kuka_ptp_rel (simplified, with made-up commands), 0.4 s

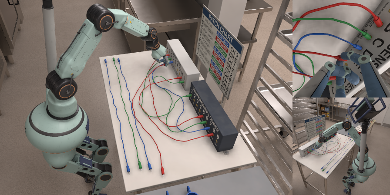R joints -24 26 94 -28 28 43, 570 219 74, 44 2 -90, 90 3 44, 17, tips 0 28 101, 11 1 143, -11 1 143. Torso joints 222. Base. Camera 131 -1050 1037, 18 71 -68, 97 -24 0

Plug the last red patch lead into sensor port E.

PTP_REL {A1 0.32, A2 2.10, A3 -2.31, A4 -0.83, A5 0.55, A6 1.91}
GRIP(2.6)
